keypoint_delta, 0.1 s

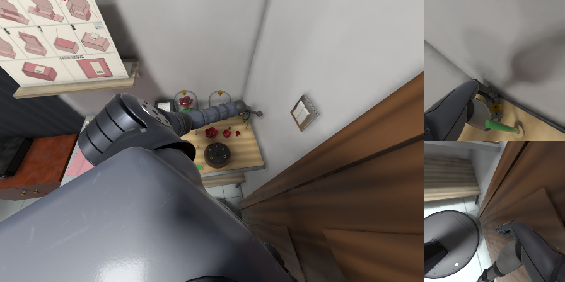R 183 730 -128, -34 90 -27, 60 43 68, 96, tips 15 -12 123, 21 106 124, 4 106 125, -13 107 122, -28 104 102. L 213 713 567, 11 99 -5, -43 0 -90, 15, tips 15 -31 124, 24 -62 125, 7 -62 125, -10 -40 60, -21 -40 54. Base. Head 51 60. Camera 1537, 0 87 50, 100 0 0

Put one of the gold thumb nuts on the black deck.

L500492500506500514494500487t501491498i499504499m500505498r500499498l500500499 B500500500 E499500
